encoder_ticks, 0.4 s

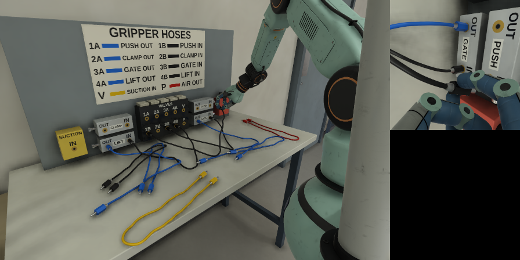R joints 33 41 93 80 33 -77, 602 -258 122, 65 16 -74, 72 -43 54, 21, tips 0 28 99, 14 4 144, -12 4 142. Torso joints 281. Base. Camera -104 485 413, 72 -58 -37, -63 -78 -1
2422,2516,3107,2958,2423,1168,21,0,28,99,14,4,144,-12,4,142,281,0,0,2048

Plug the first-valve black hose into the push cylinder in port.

2362,2549,2933,2419,2482,1537,6,0,28,100,-1,2,136,2,3,136,281,0,0,2048
